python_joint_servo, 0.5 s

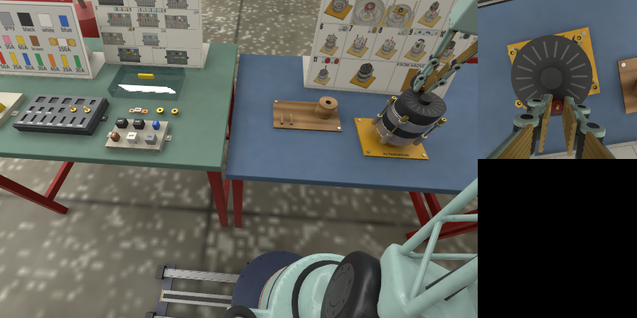R joints 28 23 110 0 47 -7, 620 -314 1013, 0 -1 -100, 36 93 0, 17. Torso joints 28. Base. Camera 49 214 1443, 53 3 -85, 7 -100 0
arm.servo_j([0.487, 0.395, 1.924, -0.006, 0.820, -0.118])
arm.gripper.move(0.017)
torso.move(0.028)
base.move(0.000, 0.000, 0.000)

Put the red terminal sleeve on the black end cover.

arm.servo_j([0.487, 0.400, 1.929, -0.006, 0.809, -0.118])
arm.gripper.move(0.009)
